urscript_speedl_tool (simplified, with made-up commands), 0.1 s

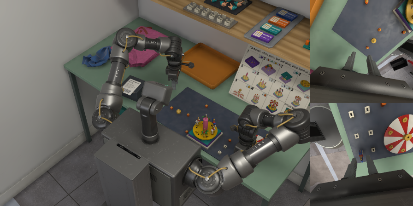R 338 1485 1089, 0 100 0, 67 0 74, 28. L 39 1408 1518, 0 100 0, -26 0 -97, 34. Base. Camera 1566, -3 71 70, 100 5 0

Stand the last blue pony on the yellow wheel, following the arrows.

right: speedl(in_tool([-0.003, 0.000, 0.060, 0.00, 0.00, 0.00]), a=5)
right: rq_move(190)
left: speedl(in_tool([0.000, 0.000, 0.000, 0.00, 0.00, 0.00]), a=5)
left: rq_move(177)
set_base([0.000, 0.000, 0.00])
